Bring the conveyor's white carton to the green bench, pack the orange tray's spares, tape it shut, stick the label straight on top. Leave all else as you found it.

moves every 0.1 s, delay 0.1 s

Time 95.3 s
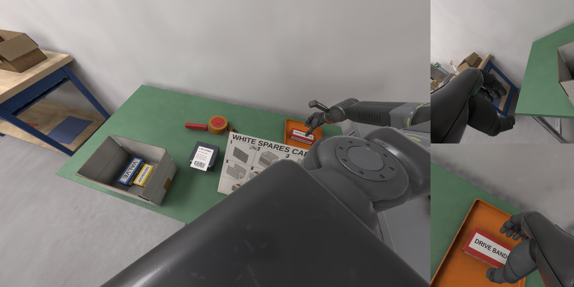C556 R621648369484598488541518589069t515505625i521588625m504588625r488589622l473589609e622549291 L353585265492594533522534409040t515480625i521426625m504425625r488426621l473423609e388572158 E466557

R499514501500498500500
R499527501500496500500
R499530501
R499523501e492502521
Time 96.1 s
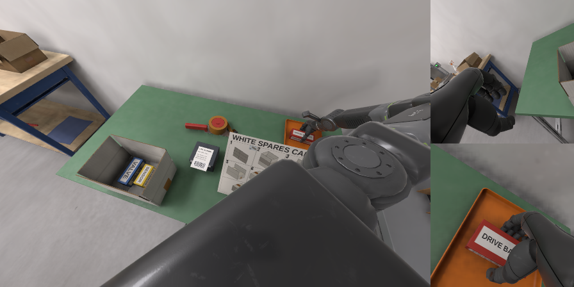C556 R620662369485598487538518591069t515505625i521588625m504588625r488589622l473589609e618551303 L353586265492594533522534409040t515480625i521426625m504425625r488426621l473423609e388572158 E466557

R500500501
hold
hold
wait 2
R498500501
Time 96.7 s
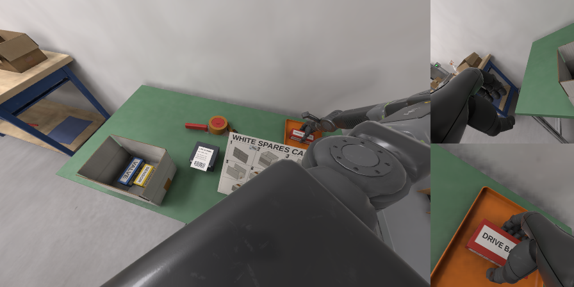C556 R621663370485598488538518591069t515505625i521588625m504588625r488589622l473589609e617551305 L353586265492594533522534409040t515480625i521426625m504425625r488426621l473423609e388572158 E466557

R497500502
hold
hold
R499499500
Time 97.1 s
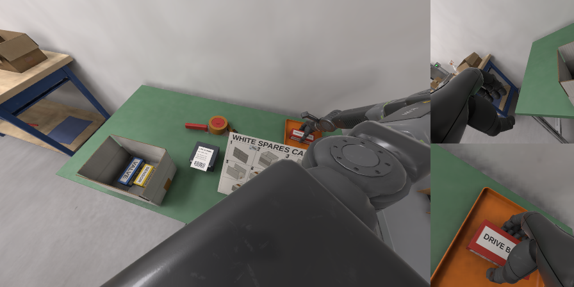C556 R620663370485598488538518591069t515505625i521588625m504588625r488589622l473589609e617551305 L353586265492594533522534409040t515480625i521426625m504425625r488426621l473423609e388572158 E466557

hold
Rt500505500i500495500m500495500r500495500l500496500
Rl500496500
Ri500495500m500495500r500495500l499498500
Rt500504500i500495500m500495500r500495500l499502499
Rt500504500i500495500m500495500r500495500l499503498
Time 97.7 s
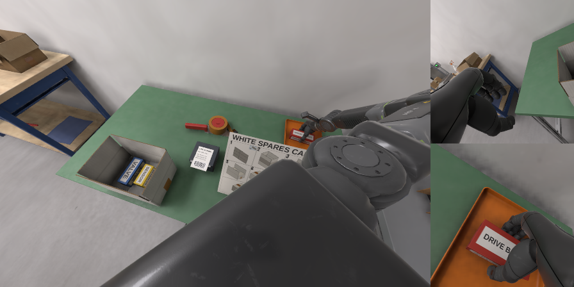C556 R620663370485598488538518591060t515509625i521583625m504584625r488584622l474583611e617551305 L353586265492594533522534409040t515480625i521426625m504425625r488426622l473423609e388572158 E466557

Rt500504500i500495500m500495500r500495500l499503498
Rt501500500i500499500m499500500r500494500l499508498
Rt500508500i500497500m500499500
Rt501516498i500494499m500497499r500498500l499506498
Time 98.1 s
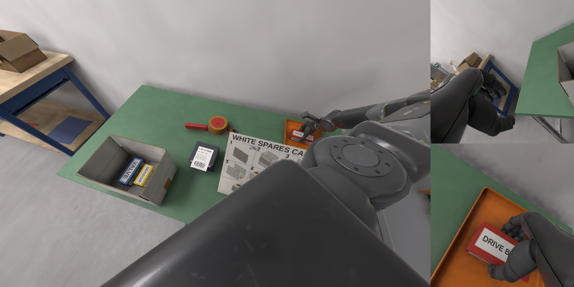C556 R620663370485598488538518591054t515511625i521580625m504580625r488578622l473584611e617551305 L353586265492594533522534409040t515480625i521426625m504425625r488426621l473423609e388572158 E466557

Rt501522497i500490499m500495499r500498499
Rt500520497r500497499
Rt500521497i500488499m500493499l500498501
hold
